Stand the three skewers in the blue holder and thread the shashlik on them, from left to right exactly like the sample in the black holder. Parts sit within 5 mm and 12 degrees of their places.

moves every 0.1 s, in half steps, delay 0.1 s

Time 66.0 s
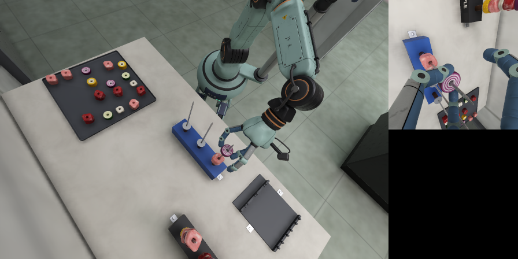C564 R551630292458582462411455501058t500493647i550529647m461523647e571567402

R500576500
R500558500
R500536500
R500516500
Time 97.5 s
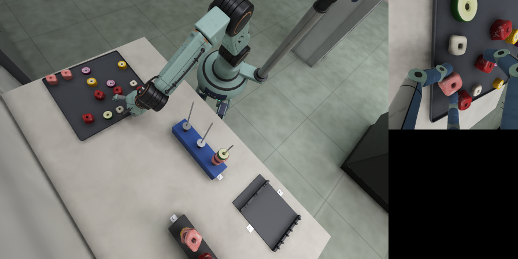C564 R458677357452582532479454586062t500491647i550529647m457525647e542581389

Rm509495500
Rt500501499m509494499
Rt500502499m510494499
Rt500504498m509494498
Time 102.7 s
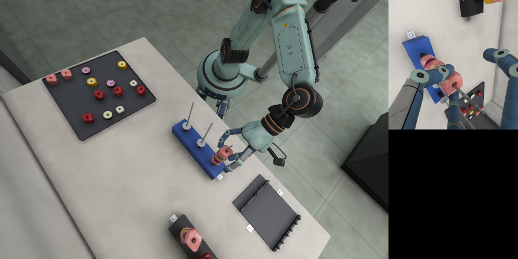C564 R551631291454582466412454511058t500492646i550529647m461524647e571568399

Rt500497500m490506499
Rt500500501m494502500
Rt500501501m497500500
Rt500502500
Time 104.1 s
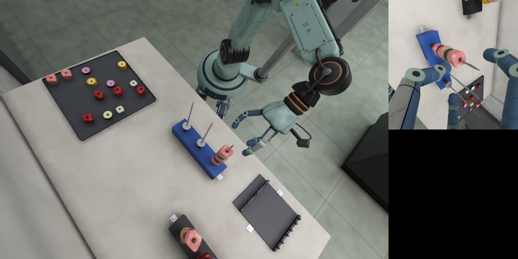C564 R561616302455583466411456511071t500488647i550529647m448530647e571565409

R409494580509506477500
R396510579511506476500
R394510578511506476500
R397510576510506479500
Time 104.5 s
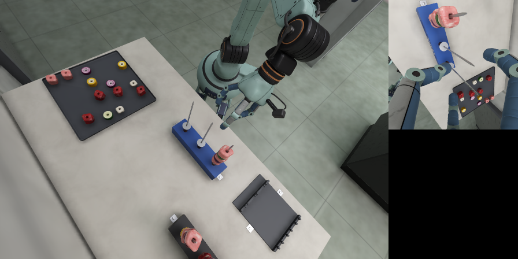C564 R543613320468591474405470512071t500488647i550529647m448530647e570561423

R395512577510506479500
R395512577510506479500
R394514576510506479500
R394518576509506482500
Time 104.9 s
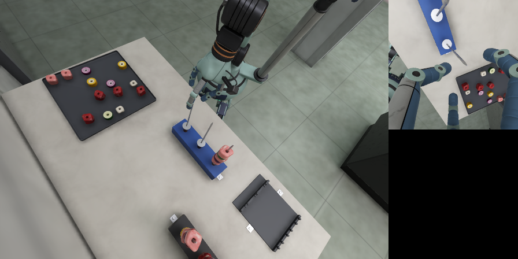C564 R521615337483597481402485514071t500488647i550529647m448530647e574561424

R392522572508506487500
R392528569
R393534567503502501500
R394540564501502504500
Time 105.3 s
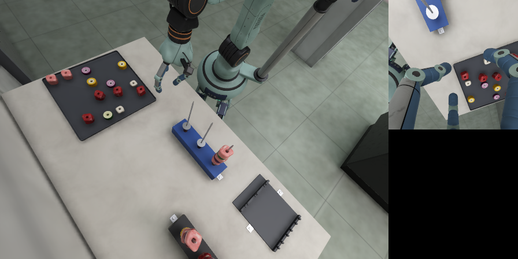C564 R498620353492599486402495517071t500488647i550529647m448530647e570563416

R391546561498502511500
R392552555498500518500
R393556552496500522500
R395558551493500526500
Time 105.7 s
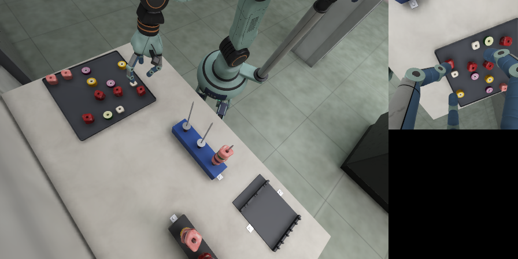C564 R474629366486598484402489518071t500488647i550529647m448530647e562564412

R396560550492498527500
R395560548492498527500
R392562548492500527500
R395562548493500526500
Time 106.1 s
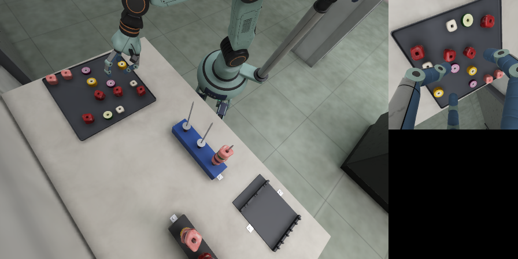C564 R451641376469593478405473518071t500488647i550529647m448530647e553567412

R400566545493498526500
R415576538494498523500
R437580528495500518500
R466570513498500511500
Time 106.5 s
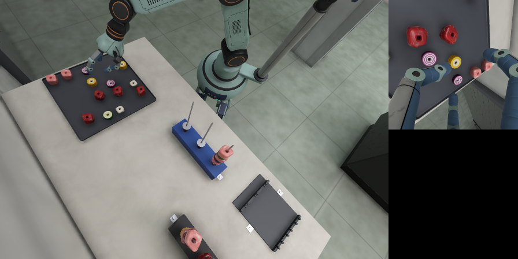C564 R429655386454585472411458519071t500488647i550529647m448530647e539571412

R488554503
R499530498
R501512497
hold
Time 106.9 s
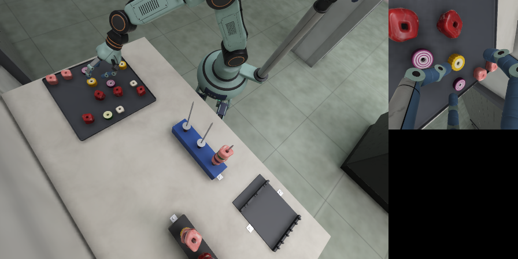C564 R425666388451582471413455520071t500488647i550529647m448530647e533575412

hold
hold
hold
R476508485
R451516473
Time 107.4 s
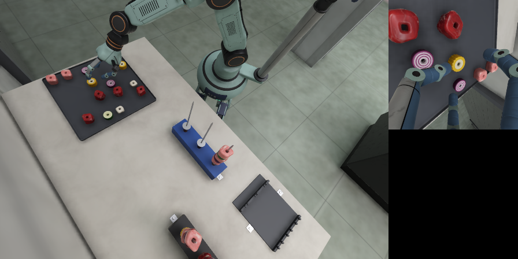C564 R424667388450582472413454520071t500488647i550529647m448530647e533575412

R445536472
R457548478
R475548488
R492538496
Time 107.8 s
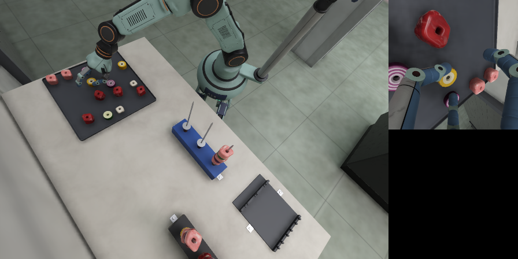C564 R414675382451582472413455520071t500488647i550529647m448530647e523582410

R500520500
hold
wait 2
Rt500504500m510494500
hold
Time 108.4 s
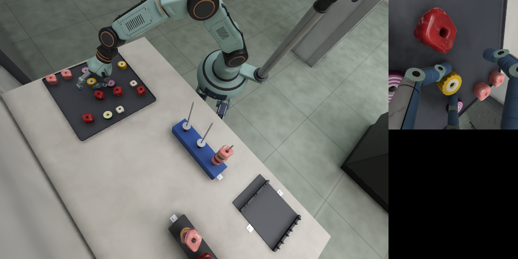C564 R413679382450582472413454520071t500488647i550529647m448530647e520584409

Rm510494500
Rm510495500
Rm509495500
Rm510494499
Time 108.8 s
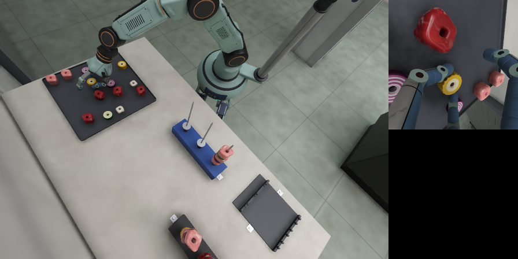C564 R414679382450582471413454520060t500491647i550529647m458524647e520584409

Rt500502499m510494499
Rt500504499
Rt500505498
Rt500506498
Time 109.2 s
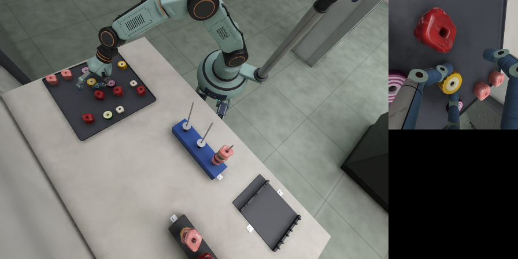C564 R414679382450582471413454520059t500491647i550529647m461524647e520584409

Rt500506497
hold
R500496500
R500472500
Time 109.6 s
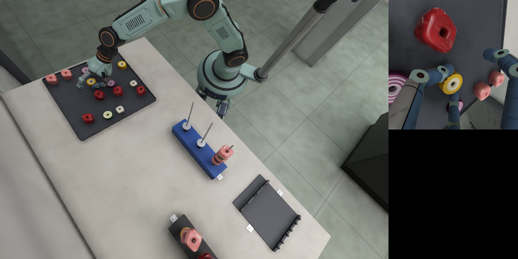C564 R414679382450582471413454520058t500492647i550529647m461525647e520584409

R505444497
R529422483502498499500
R555416468504496495500
R580420451507496493500
